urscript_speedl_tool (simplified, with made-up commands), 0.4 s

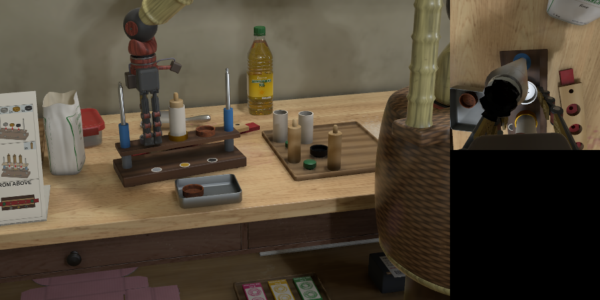R -210 629 1626, 1 100 -1, -35 1 94, 49. Camera 742, -1 39 92, 100 3 0

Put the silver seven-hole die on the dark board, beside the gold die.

speedl(in_tool([0.000, -0.001, 0.010, 0.01, -0.01, 0.00]), a=5)
rq_move(130)
